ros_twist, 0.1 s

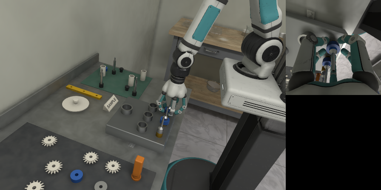R 345 133 82, 0 0 -100, -76 65 0, 47, tips 0 -32 147, 30 -10 146, 19 26 147, -18 26 146, -30 -9 146. Base. Camera 329 923 638, 15 -82 -54, -95 -27 15

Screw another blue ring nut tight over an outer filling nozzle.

twist: {linear: {x: 0.000, y: 0.000, z: 0.000}, angular: {x: -0.01, y: 0.01, z: 1.92}}
gripper: {position: 0.047}
thumb: {thumb_x: 0.000, thumb_y: 0.015, thumb_z: 0.000}
index: {index_x: 0.000, index_y: 0.000, index_z: 0.000}
middle: {middle_x: -0.005, middle_y: -0.009, middle_z: 0.000}
ring: {ring_x: 0.003, ring_y: -0.009, ring_z: 0.004}
little: {little_x: 0.009, little_y: 0.000, little_z: 0.003}
cmd_vel: {linear: {x: 0.000, y: 0.000}, angular: {z: 0.00}}
